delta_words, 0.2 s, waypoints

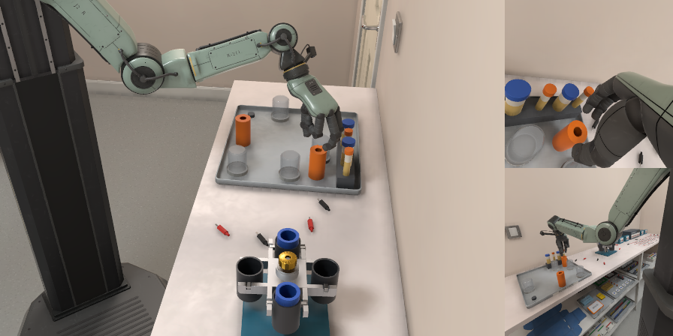R 170 756 1186, 0 100 0, 67 0 -75, 55, tips 19 19 149, 31 93 150, 8 93 150, -13 49 79. Base. Camera 883, 0 58 81, 100 0 0

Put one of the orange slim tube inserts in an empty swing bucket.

R right 1 down 4 near 1 open 1t500499500i500500500m500500500r500500499
